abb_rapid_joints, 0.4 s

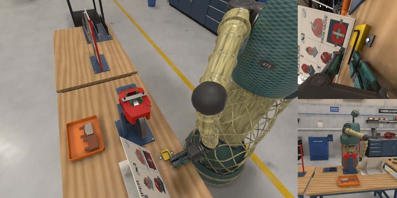R joints 81 -15 9 103 40 99 -85, 602 -115 28, 88 -40 -25, -23 11 -97, 25. Torso joints 803. Base. Camera 986 34 944, -51 -47 -72, -68 73 1
MoveAbsJ [81.1,-15.1,9.5,102.8,40.0,99.2,-85.4], vmax, fine, tool0;
g_MoveTo 25.0;
Set_torso [802.7];
Set_base [0.0,0.0,0.0];

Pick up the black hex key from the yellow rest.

MoveAbsJ [81.4,-15.0,9.3,102.6,39.8,98.6,-85.5], vmax, fine, tool0;
g_MoveTo 25.3;
